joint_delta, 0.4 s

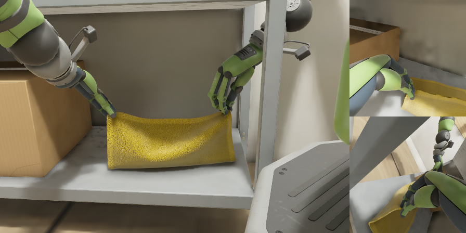R joints 6 56 10 130 -20 -32 -72, 500 -41 296, 36 -1 -93, 20 98 7, 0, tips 15 29 146, 23 45 145, 7 44 144. L joints 47 66 39 99 -43 2 5, 658 185 299, -8 -58 -81, -99 16 -1, 0, tips 15 -33 146, 22 -42 143, 6 -47 145. Torso joints 35. Camera 45 469 498, 75 -58 -31, -62 -78 -3

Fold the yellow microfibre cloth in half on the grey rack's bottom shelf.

R566518515421429574523499t501517499i498490495m500495497 L400539449405523497523500t501484498i498506497m499508496
